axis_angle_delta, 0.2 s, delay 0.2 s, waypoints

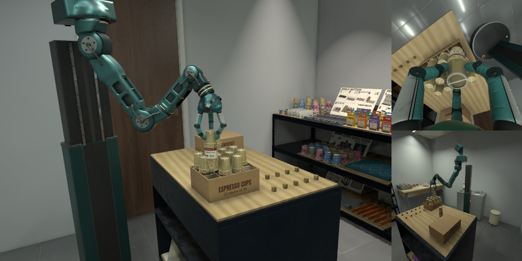R 429 265 280, 0 0 -100, -98 -21 1, 37, tips 0 -26 152, 23 13 152, -24 14 152. Base. Camera 1177 -470 534, -73 65 -22, 67 74 -5

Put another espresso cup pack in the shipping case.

position: -0.1 0.1 -1.9; rotation: 0.91 -0.38 0.17 0.3; gripper: 2.3; thumb: 0.0 1.1 -0.5; index: -1.7 -0.8 -0.7; middle: 1.7 -0.8 -0.7
base: 0.0 0.0 0.0
